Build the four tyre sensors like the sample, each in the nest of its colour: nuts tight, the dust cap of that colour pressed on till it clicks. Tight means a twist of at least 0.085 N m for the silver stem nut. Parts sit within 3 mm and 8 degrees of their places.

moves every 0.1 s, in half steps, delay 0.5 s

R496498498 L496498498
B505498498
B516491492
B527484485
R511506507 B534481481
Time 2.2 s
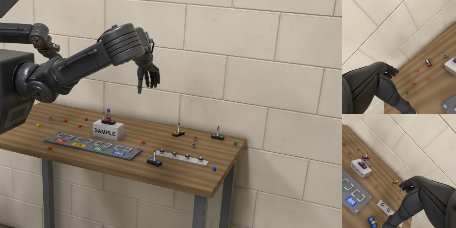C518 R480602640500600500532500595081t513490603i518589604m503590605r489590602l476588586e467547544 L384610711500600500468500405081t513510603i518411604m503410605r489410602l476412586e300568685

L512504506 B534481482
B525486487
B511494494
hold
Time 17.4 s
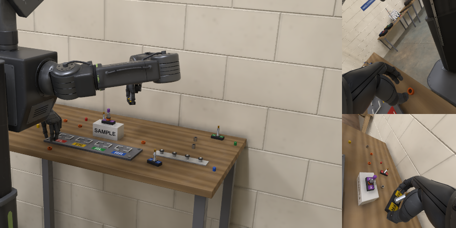C518 R460630693501600500466500594051t513508605i520572605m505572605r491536547l482535543e497574603 L388661658500600500426500567030t513482604i520439605m505440605r491466555l482467550e308592700

R399554460498450501500
R408566464498450501500e483526554
R419580467500452500500e482532555
R434590473501454502500
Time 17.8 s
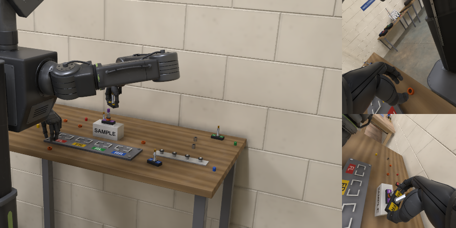C518 R442633686501600500442501581051t513508605i520572605m505572605r491536547l482535543e496575607 L388661658500600500426500567030t513482604i520439605m505440605r491466555l482467550e308592700

R453588480501458502500
R470582487500464503500
R485566492500476500500
R493550495500486500500
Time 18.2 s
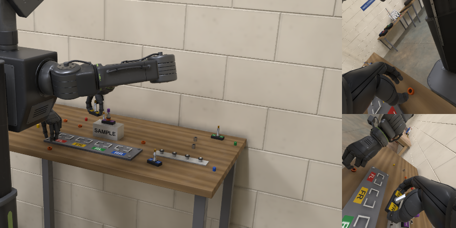C518 R426643680501600500421501561051t513508605i520572605m505572605r491536547l482535543e493579616 L388661658500600500426500567030t513482604i520439605m505440605r491466555l482467550e307592700

R497530497
hold
hold
hold
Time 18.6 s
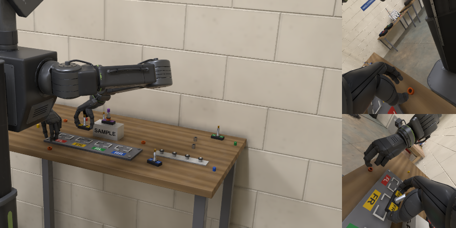C518 R419656677500600500410500543051t513508605i520572605m505572605r491536547l482535543e491585621 L388661659500600500426500567030t513482604i520439605m505440605r491466555l482467550e308592700

R499500498
hold
hold
hold
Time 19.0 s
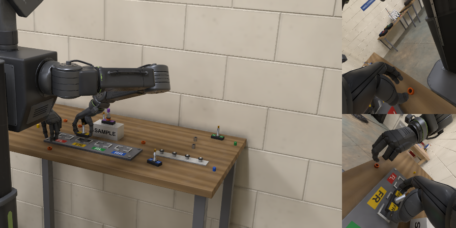C518 R418662677500600500407500537051t513508605i520572605m505572605r491536547l482535543e490589623 L388661659500600500426500567030t513482604i520439605m505440605r491466555l482467550e308592700

R500500497
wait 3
R500500500498502504500
R500502500494502508500
R503506500489502515500
R504508502486502517500
R504508502488502516500
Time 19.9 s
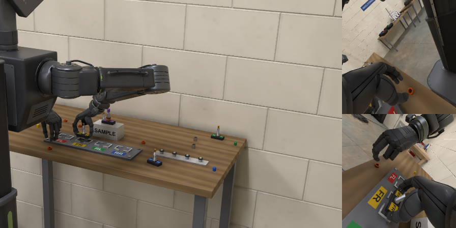C518 R418663677500600500407500538051t513508605i520572605m505572605r491536547l482535543e490590623 L388661659500600500426500567030t513482604i520439605m505440605r491466555l482467550e308592700

R503506500491500514500
R502508499494500508500
R499512498
R502510496
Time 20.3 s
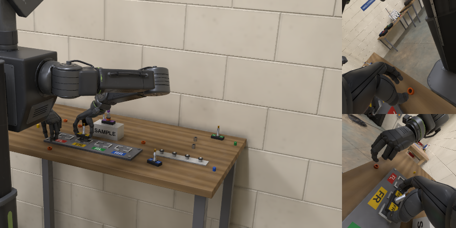C518 R419664677494600495408496539051t513508605i520572605m505572605r491536547l482535543e490593622 L388661659500600500426500567030t513482604i520439605m505440605r491466555l482467550e308592700

hold
R503502497498500491500e493484517
R500502500494498484500
R500502503
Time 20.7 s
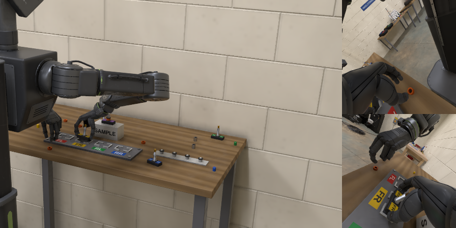C518 R419665677488599490408493539051t513508605i520572605m505572605r491536547l482535543e490596621 L388661659500600500426500567030t513482604i520439605m505440605r491466555l482467550e308592700

R500502506498498491500
R500500503506500492500
R499500498515500493500
R499502496519500491500
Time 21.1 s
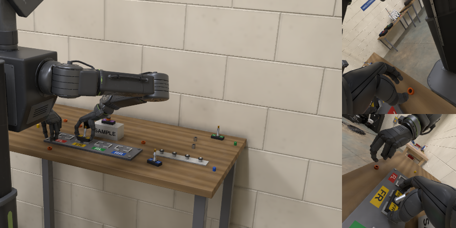C518 R419666677490599489408495539051t513508605i520572605m505572605r491536547l482535543e490596622 L388661658500600500426500567030t513482604i520439605m505440605r491466555l482467550e308592700

R496502495520500493500
R498502494516500494500
R498500494
hold
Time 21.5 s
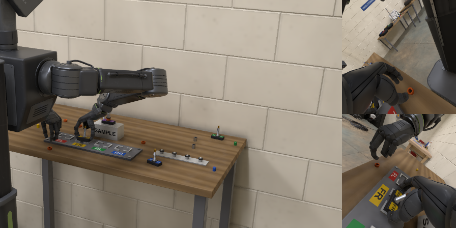C518 R419667678496599490408500538051t513509605i520572605m506572605r491536547l482535543e488593625 L388661658500600500426500567030t513482604i520439605m505440605r491466555l482467550e308592700

R497500497
hold
hold
Rt501512499i500493500m499493499
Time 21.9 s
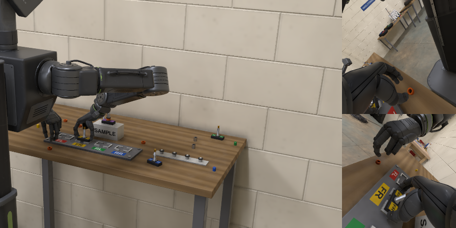C518 R419667677500600499408500538051t513508605i520572605m506572605r491536547l482535543e489591624 L388661658500600500426500567030t513482604i520439605m505440605r491466555l482467550e308592700

Rt500504500i500498500m500498500
Rt500499500i500501500m500501500
Rt500499500i500502500m500502500
Rt500499500i500502500m500502500
Rt500498500i500502500m500503500
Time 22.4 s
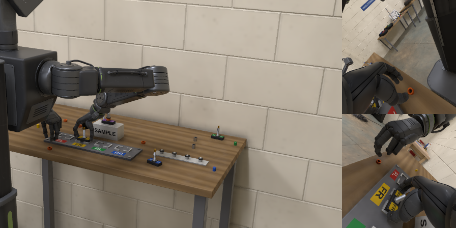C518 R419667677500600500408500538053t513507605i520572605m505572606r491536547l482535543e489591624 L388661659500600500426500567030t513482604i520439605m505440605r491466555l482467550e308592700

Rt500496500i500503500m500504500
Rt500496500i500502500m500502500r500499501l500500501
Rr501498503l500499503
Rr500499505
R499496498l501499504 L499502498
R499484498r500500502l501499503 L499516496
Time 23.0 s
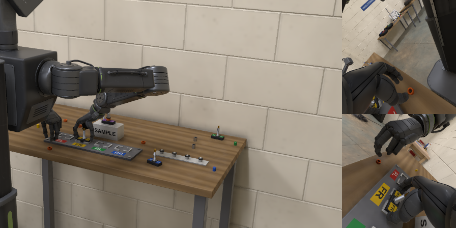C518 R419667677500600500408500538057t513505605i520575605m505575606r491536547l482535543e489591624 L388661659500600500426500567030t513482604i520439605m505440605r491466555l482467550e308592700

R499468498r500500502l501499503 L499530496
R500452497 L499540496
R499442496t499502500i500498500m500497500r500500503l500500502e506468492 L499542496
R497438497t499508500i500492500m500492500e508464493 L499538498
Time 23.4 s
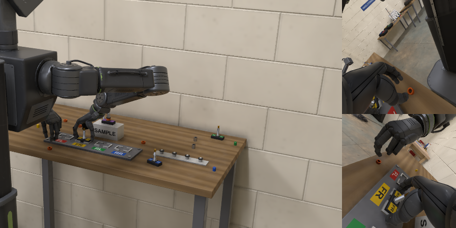C518 R419667677500600500408500538062t513502605i520576605m505577606r492534551l482534546e489591624 L388661659500600500426500567030t513482604i520439605m505440605r491466555l482467550e308592700

R500432497500502500500t500512500i500489500m500488500 L497532497t500498500i500503500m500503500
R510420496500508500500t500511500i500489500m500488500 L499522498t500496500i500505500m500505500
R523406490500514500500t501500500i500500499m500499500 Li500505500m500505500
R547400483499518498500t500505499i500497499m500497499r500500499l500500499 Lt500496500i500505500m500505500
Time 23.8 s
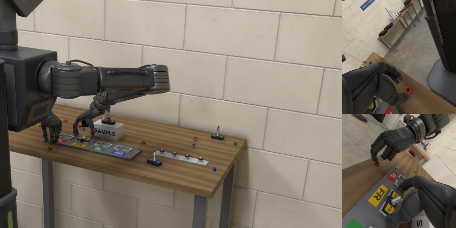C518 R419663677500600500408500538062t513502605i520576605m505577606r492534553l482533549e490589623 L388665658500600500426500567030t513482604i520439605m505440605r491466555l482467550e308594700

R570400477500520500500t500500499i500497500m500497500r500500501l501500500 Lt500497500i500505500m500505500
R591412471498522501500t500504500e531472396 Lt500497500i500505500m500505500
R607424465498522501500t500501500i500500501m500499500r500500501 Lt500497500i500506500m500505500
R616438463497522500500t500507500i500498500m500498499r500500499l500500499 Lt500496500i500506500m500505500
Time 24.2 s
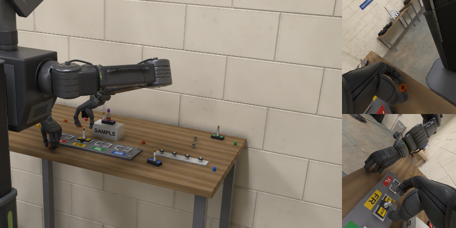C518 R420652677500600500408500540041t513512605i520566606m505566606r492534555l482533550e491583621 L388671658500600500426500567026t513480604i520442605m505442605r491466555l482467550e309598700

R622448460499522498500t500503500m500499500r500499500l499500500 Lt500501500i500506500m500501500
R627460461499524498500t500503500i500497500m500497500r500500499 Lt499500500m500501500
R632468460499524498500t500499500i500499500m500500501r500500501 Lt500494498i499503498m500503498
R632478460499522498500m500501500l501500500 Lt501488497i499504498m500505498r500500497l500500498
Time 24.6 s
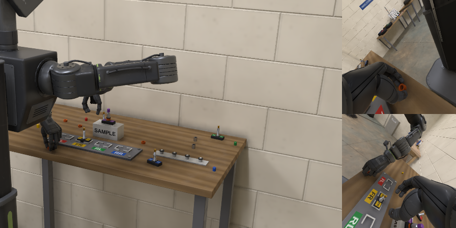C518 R432634673500600501414500551035t513515604i520563605m505562606r492534556l483533550e497576603 L388671658500600500426500567015t513476604i520448606m505449605r491466555l482467550e309598700

R633484458499522498500m500501500 Li499503498
R633492458499522498500
R635498457499524498500 L499498498r500500498l501500498
R633506458499524498500 L499486498t501491498i499505499r500500498
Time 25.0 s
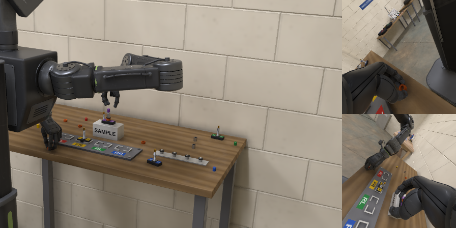C518 R452626667500600500422500562029t513519604i520561605m505560605r492534555l482533550e499578584 L388671658500600500426500567013t512477605i520452606m505450606r491466555l482467550e309598700

R633512458499524498500 L499472498
R633518458499524498500 L500454500500496500500m499505498r500500498l500500498
R632526457499522498500 L501436502500492500500e494462502
R631534458499522498500 L511410506500486500500e495446504
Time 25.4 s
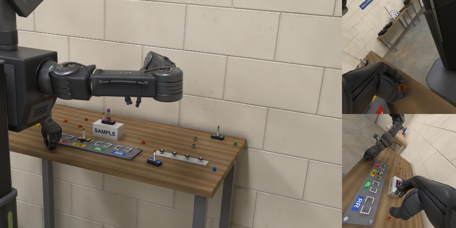C518 R475623661500600500430499571031t513518604i520561605m505561605r492534556l482533550e498582571 L388671658500600500426500567011t513475604i520452605m505451605r492466553l482467548e309598700

R628542458499524498500 L520388511500482500500m500505498r500499498l500499498e494434505
R625552460500524497500 L538378523500478500500e511434504
R619564463500524497500 L557382535500478500500e524436506
R610578465500524497500e507502523 L580402547498478501500e549448505
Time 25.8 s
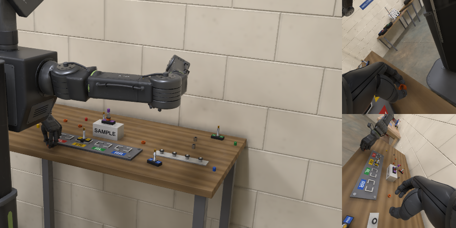C518 R497625655499600500440499580031t513518604i520561605m505561605r492534556l482533550e497584565 L389666658500600500425500566011t513475604i520452606m505451606r492466550l482467546e308594700

R599590467499524496500e509500532 L598428558497476500500r500499499l500499499e568462508
R578600474499522496500 L608470563499476498500
R558602479499520496500 L605508563500476497500
R535588485499516496500 L583546550502480499500
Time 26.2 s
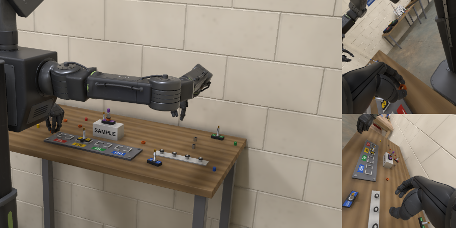C518 R515631649499600500450499586031t513518604i520561605m505561605r492534556l482533550e497585565 L392651660500600500420500559010t513475604i520452606m505451606r492466548l482466544e308586701

R518566490499512496500 L557566535502482499500
R506540495500508497500 L530568519502488499500
L512556508
L501536502e513514499
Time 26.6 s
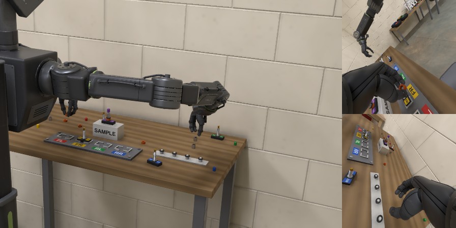C518 R532645645499600500461499592031t513518604i520561605m505561605r492534556l482533550e498585569 L407638669499600499412500548010t513475604i520452606m505451606r492465547l482465543e317579702

L497518500502498499500
hold
hold
hold
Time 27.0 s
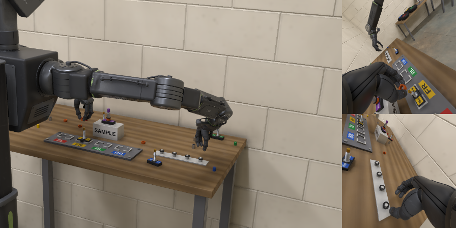C518 R537658643500600500469500595031t513518604i520561605m505561605r492534556l482533550e499587572 L419647676499600499408499539010t513475604i520452606m505451606r492465547l482465543e327584703

hold
hold
R496496498 L496498498
L495498497
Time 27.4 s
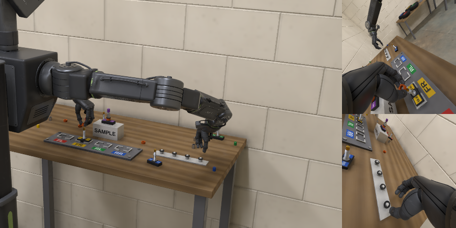C518 R537659643500600500469500595031t513518604i520561605m505561605r492534556l482533550e499588572 L419651677500600500407500538010t513475604i520452606m505451606r492465547l482465543e329586703

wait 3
R494514500 L499506498
R493530501 L500514497t501492498m500503499
R493540501 L500520497i499504498l500500501
R494542500 L500520497t501493498
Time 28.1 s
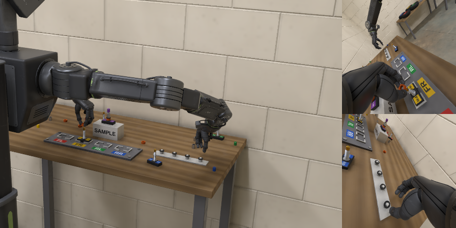C518 R537658643500600500469500595031t513518604i520561605m505561605r492534556l482533550e499587572 L419651677500600500407500537010t513475604i520452606m505451606r492465547l482465543e328586703

R496538498 L499522498r500500501l500501501
R496532498t500502500i500497500m500497500 L497524497
R497520497t500504500i500495500m500495500 L496534498l501501501
Ri500495500m500495500 L496544498
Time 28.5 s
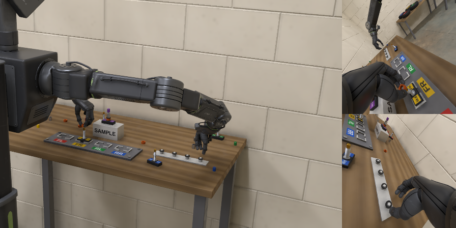C518 R536662643500600500469500595031t513518604i520561605m505561605r492534556l482533550e499588574 L419653677500600500407500538011t513475604i520452606m505451606r492465547l482465543e329587702

Rt500504500i500495500m500495500 L497544500t501494499r500500501
Rt500503500i500495500m500495500 L499538498t501495499i499503499m500502499
Rt500503500i500495500m500495500 L497524497t500498500i500501500m500501500r499500500
Rt500503500i500494500m500495500 Lt500500499i500499500m500499500r500500499
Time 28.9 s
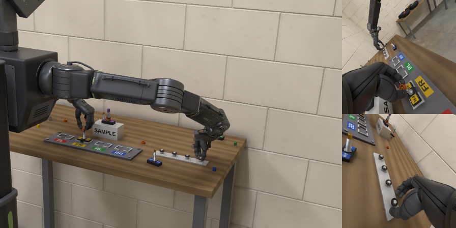C518 R536668643500600500469500595027t513519604i520558605m505559605r492534556l482533550e499590576 L419658676500600500407500537011t513475604i520452605m505451606r492465548l482466544e330590702

Rt500504500i500494500m500494500 Lt500501500i500499500m500498500
Rt499500500i500497500m500499500 Lt500502500i500498500m500498500
Rt500505499i499498499m500498499r500500499 Lt500502500i500497500m500497500
R497498500t500507498m500498498r500500497l500500498 Lt500505500i500493500m500493500r500500501l500500501
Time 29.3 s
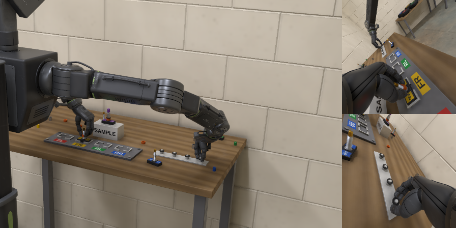C518 R536669643500600500469500595017t513523604i520552606m505552605r492534556l482533550e499590576 L419664676500600500407500538012t513476605i520452605m505451606r492465549l482466544e330594702

Rt501509498i499496499m500496498 Li500491500m500492500r500502502l500501502
Rl500500498 Lt500502500i500493500m500494499r500501505l500502503
Rr500500498l500500498
Rt501507499r500500498 L497500500r500500503l501501502
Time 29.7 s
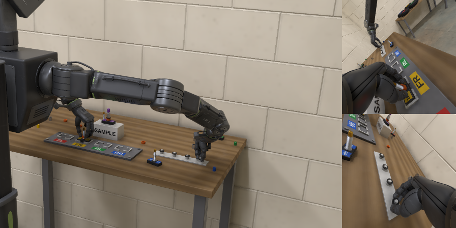C518 R536669643500600500469500595015t513523605i520549606m505550606r492534556l482533550e499590576 L419665676500600500407500537016t513477605i520449606m505448606r492465548l482466544e330594702

Lr500500502
Rr500501498l500501498 L497498500l500500501
L499484498r500500502l500500501
L499468498
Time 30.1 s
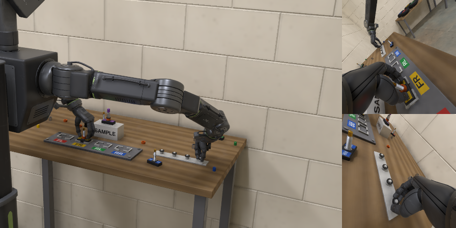C518 R536669643500600500469500595013t513524604i520550606m506550605r492534553l482533548e499590576 L419665676500600500407500537027t513481604i520441606m505441605r492466552l482467547e330594702

L499454498e497472503
L496446498l500499501e497466503
L497442500e494466502
L493444501500498497500e489468502
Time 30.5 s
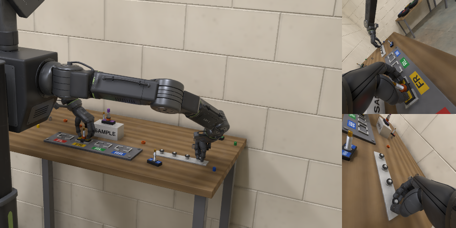C518 R536669643500600500469500595013t513524605i520549606m506550605r492534550l482534545e499590576 L419664676500600500407500537027t513481604i520441606m505441605r492466554l482468548e330594702

L476450505499492496500
R496496498 L455458512498482491500
R496484498 L428468520497474487500
R496472498 L405478527497466484500
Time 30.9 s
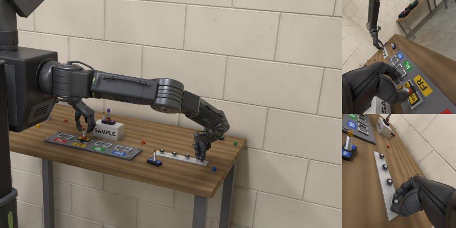C518 R536669643500600500469500595013t513524605i520549606m506550605r492535550l482534545e499590576 L419656676500600500407500537027t513481604i520441606m505441605r492466555l482467549e329589702

R494454500 L392488531497462481500
R489438502 L386498530497462481500
R471416506 L393508529496464483500
R452402512 L403516526495468485500
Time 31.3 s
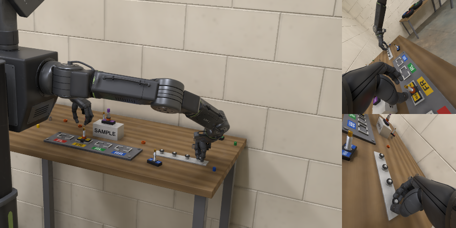C518 R536668643500600500469500595013t513524605i520549606m506550605r492535550l482534545e499590576 L414649678504600499405504530027t513481604i520441606m505441605r492466556l482467550e320585702

R428398520 L426520519498474489500
R408406525 L451522511499482493500
R392418531 L474516507499490496500
R381430534
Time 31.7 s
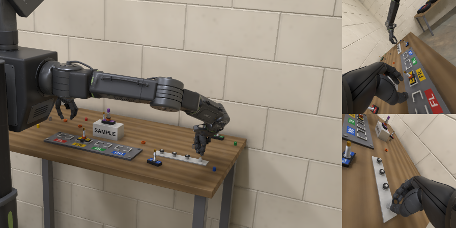C518 R535659644500600500469500595013t513524605i520549606m506550605r492535550l482534545e498588571 L396648684515599500401515508027t513481604i520441606m505441605r492466556l482467550e295588696

R373442537
R368452538i499496498m499497500
R366460537
R363468537
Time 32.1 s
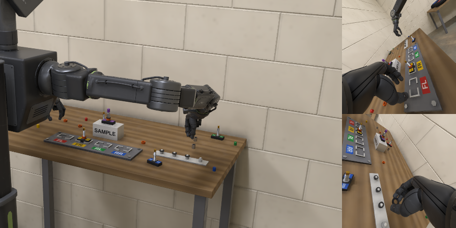C518 R523645647501600500469500595013t513524605i520549606m506550605r492535550l482534545e497586564 L387651686520598501402520497027t513481604i520441606m505441605r492466556l482467550e284592690

R361474539
R360480540
R358486538
R358490538
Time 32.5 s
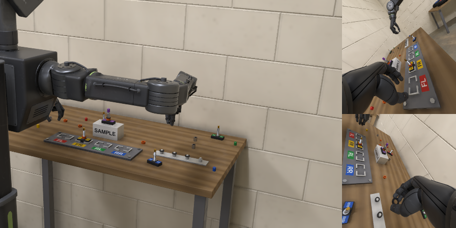C518 R503636653501600500470500595013t513524605i520549606m505550606r492535550l482534545e495586560 L386652687521598501402521495027t513481604i520441606m505441605r492466556l482467550e283592689

R360496537e517482581 Le501500502
R361500539
R363506537
R363512537
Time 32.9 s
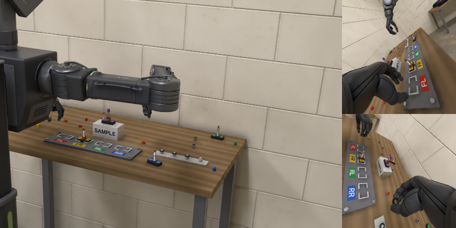C518 R478632660501600500469500595013t513524605i520549605m505550606r492535550l482534545e497585565 L386652687521598501402521496027t513481604i520441606m505441605r492466556l482467550e283592689

R363520537
R364528536e484494644
R367540536 Le501496502
R376552534
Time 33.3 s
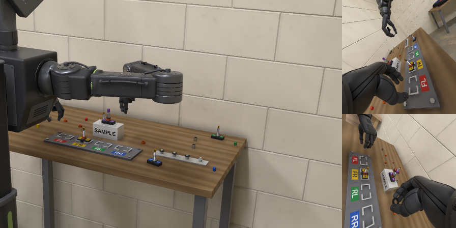C518 R455632667501600500469500595013t513524605i520549605m505550606r492535550l482534545e500582580 L386652687521598501402521496027t513481604i520441606m505441605r492466556l482467550e283592689

R400564526
R428572518
R460564509t499507498m500497498
R483552502
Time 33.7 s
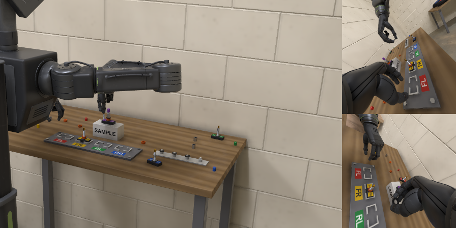C518 R433636673501600500469501595013t513524605i520549605m505550606r492535550l482534545e497580604 L386652687521598501402521496027t513481604i520441606m505441605r492466556l482467550e283593689

R496532498
R500516497
L500500497
hold
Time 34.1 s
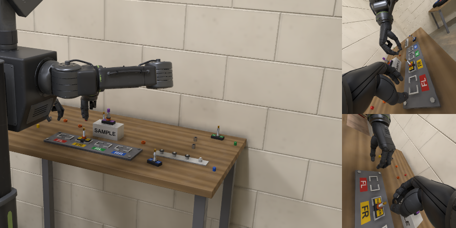C518 R419647677500600500469500595013t513524605i520549605m505550606r492535550l482534545e492586620 L386652687521598500402521495027t513481604i520441606m505441605r492466556l482467550e283592689

hold
hold
Rt502508498
hold
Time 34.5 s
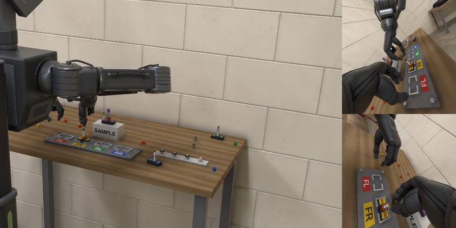C518 R418651677500600500469500595013t512524605i520549605m505550606r492535550l482534545e491589621 L386652687521598501402521496027t513481604i520441606m505441605r492466556l482467550e283592689

R502500496 L503498497
hold
hold
hold
L500500497
